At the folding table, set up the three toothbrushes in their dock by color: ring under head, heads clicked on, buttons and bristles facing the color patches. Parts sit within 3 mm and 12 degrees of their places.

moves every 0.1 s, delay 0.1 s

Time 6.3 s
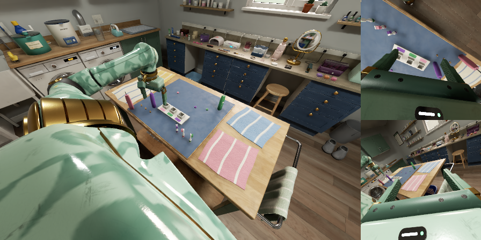C549 R603587213508505600597522491110e533593129 L466598371500600500411500545110e407557331

B500502499
B499507497
B499515494
B498523491
B498530488
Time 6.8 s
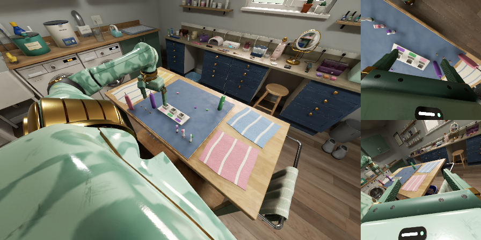C549 R603588213508505600597523491110e533593130 L466598371500600500411500545110e407557331

B498537486
B498542484
B497545482
B497546481
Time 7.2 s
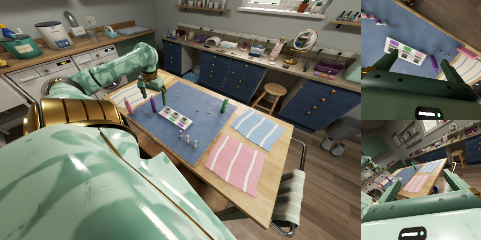C549 R603587213508505600597523491110e533593130 L466598371500600500411500545110e407557331

B497545482
B497543483
B497540484
B498535486
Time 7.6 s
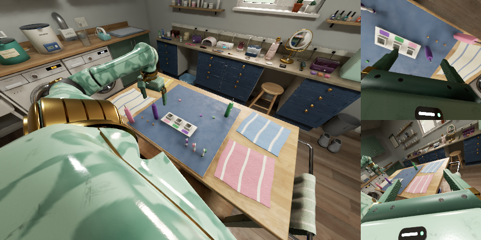C549 R603587213508505600597523491110e533593129 L466598370500600500411500545110e407557330

B498528489
B498520492
B499512495
R501500498
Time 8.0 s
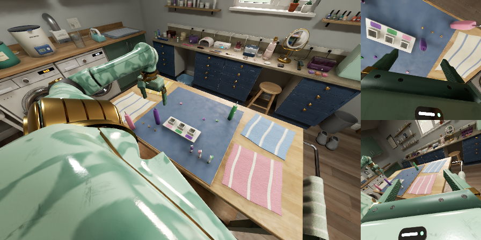C549 R603587213508505600597522491110e533593129 L466598370500600500411500545110e407557331

hold
hold
hold
hold
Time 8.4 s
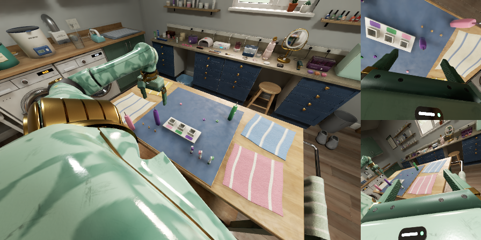C549 R603587213508505600597523491110e533593129 L466598371500600500411500545110e407557331

hold
hold
L498509499500500500465
L495521499500500500460
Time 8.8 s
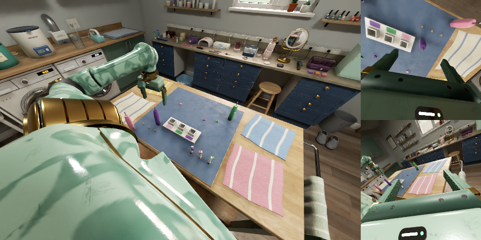C549 R603587213508505600597523491110e533593129 L466598370500600500411500545110e407557331

L494532499500501500460
L496538499500501500480
L498540499e504527489
L499538499e506528489
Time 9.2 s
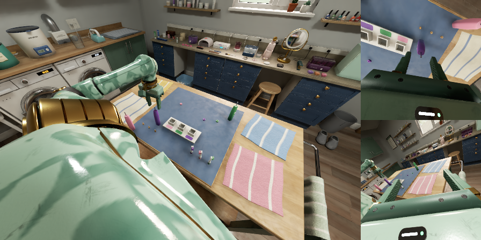C549 R603587213508505600597523491110e533593129 L464610370500600500411500545050e407564327

L500533499e506524490
L500526499500501500500e506518492
L500519500
L500512500
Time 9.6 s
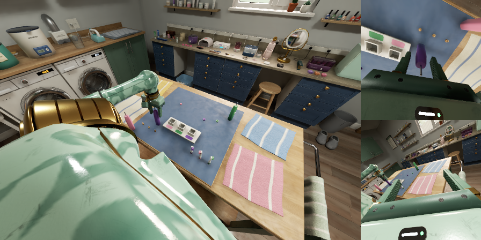C549 R603587213508505600597523491110e533593129 L464624370500600499411500546050e409574323

L500506500
hold
hold
L500499500501500500460
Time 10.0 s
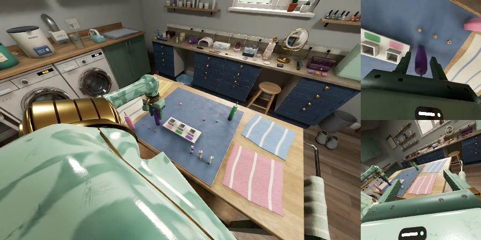C549 R603587213508505600597523491110e533593129 L464628370500600499411500546050e410576322

L500499500501500500460
L500499499500500500460
L500500500500500500490
L500500500500500500490
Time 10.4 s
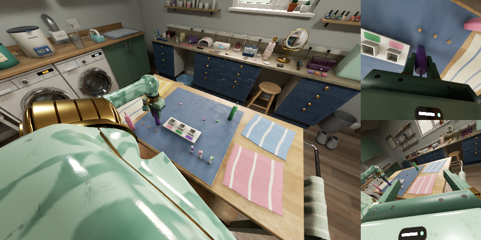C549 R603587213508505600597523491110e533593129 L464627370500600500411500546027e410576322

L500500500500500500490
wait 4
L501491499500507500500
L502482499500516500500
L504478498500524500500
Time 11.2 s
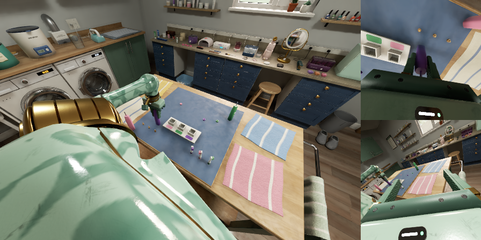C549 R603587213508505600597523491110e533593129 L464625370500600500415500552027e410576322

L507480496499528500500e500493506
L509482495499531500500e503495507
L511483495500532500500e503495507
L513485495500531500500e504494508
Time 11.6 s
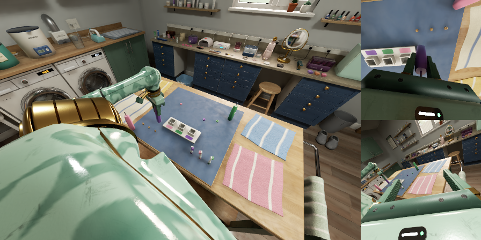C549 R603587213508505600597523491110e533593129 L467618368500600500438500579027e410572325

L515487493500531500500e506495509
L517489493500531499500e507497509
L518491493500531499500e508499509
L518493493499531500500e510500509
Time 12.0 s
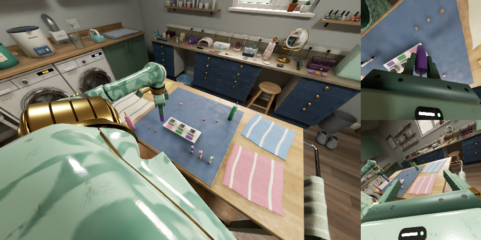C549 R603587213508505600597523491110e533593129 L474612365500600500485500599027e412570328

L519495492499531500500
L519496492500531499500
L519498493500531499500
L519499493500531500500e516510506
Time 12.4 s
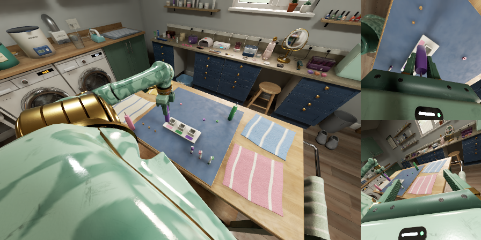C549 R603587213508505600597523491110e533593129 L482611362500600500530500595027e417570332

L520499492500531500500e518512505
L520500492500531499500
L520500492500531499500
L520500492500532499500e515503507
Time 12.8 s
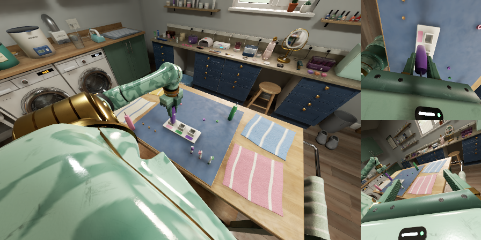C549 R603587213508505600597523491110e533593129 L489611360500600500565500576027e424574334

L520500493500532500500e516503507
L519500493499531500500e516503506
L519500492499531499500e516504505
L519500492500531499500e515502506
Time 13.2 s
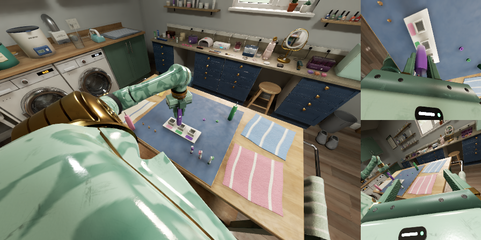C549 R603587213508505600597523491110e533593129 L498611356500600500594500534027e431576337

L519501493500531499500e516502506
L519501493500531500500e516501506
L519501492500531500500e517502504
L519501492500531499500e517501504
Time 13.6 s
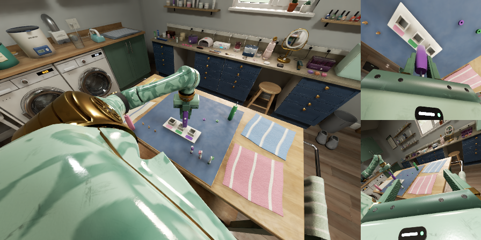C549 R603587213508505600597523491110e533593129 L505611353500600500600500495027e437577339

L519501493500531499500e516502503
L518503493500527499500
L516504494500522500500
L510503495500513500500e509501502
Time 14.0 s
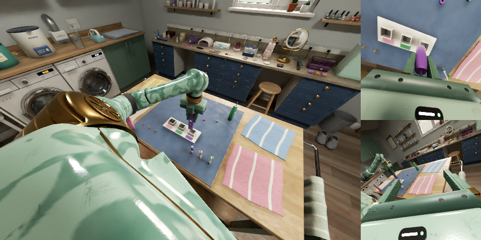C549 R603587213508505600597523491110e533593129 L514613350500600500586500450027e444578341

L504501498e502495504
hold
hold
hold
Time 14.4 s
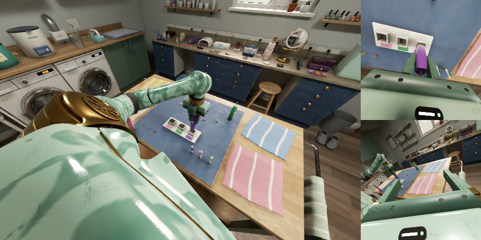C549 R603587213508505600597523491110e533593129 L516614349500600500582500443027e447578341

hold
L500506499500499500500
L499512499
L499515499499499500500
L500514500
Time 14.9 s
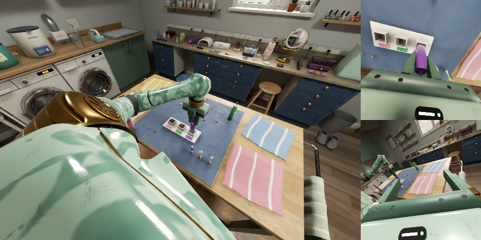C549 R603587213508505600597523491110e533593129 L516617349500600500583500444027e446580340

L500514500
L500513499
L499510499
L500505500500500500517
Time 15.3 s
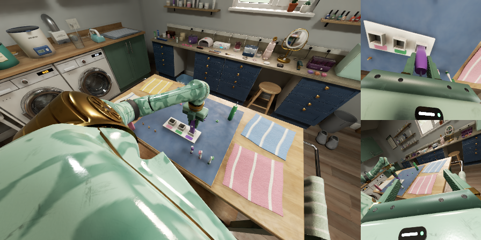C549 R603587213508505600597523491110e533593129 L516622349500600499583500444027e446584337

L500502500
hold
hold
hold
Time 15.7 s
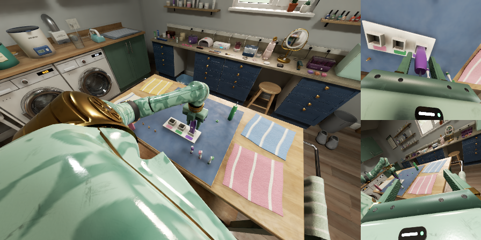C549 R603587213508505600597523491110e533593129 L516624349500600499583500444044e446585337

hold
hold
hold
hold
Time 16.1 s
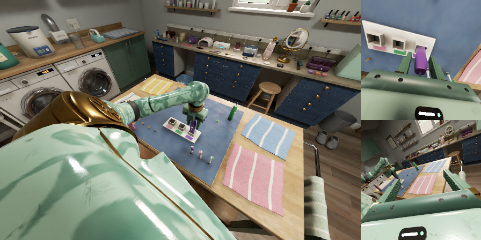C549 R603587213508505600597523491110e533593129 L516624349500600499583500444044e446585337

hold
hold
L499499498
L493493491e492497500
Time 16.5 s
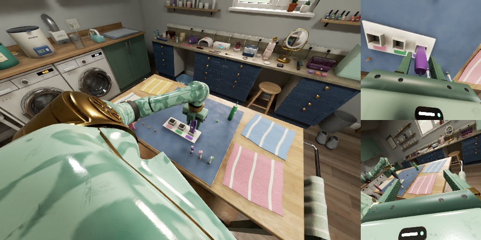C549 R603587213508505600597523491110e533593129 L516624349500600499583500444044e446585337

L485485484e483490503
L475478480500496500500e472480507
L465474479500492500503e463471507
L456475485500488500500
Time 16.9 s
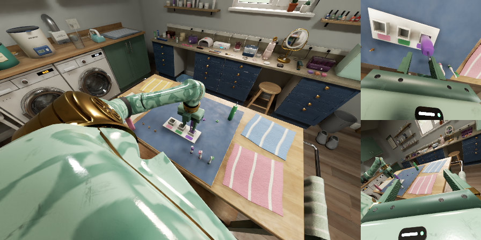C549 R603587213508505600597523491110e533593129 L508617342500600500585500447045e440580338

L452478493499486500500
L456485501499486501500
L464490507499489501500
L470492509500491500503e470478487
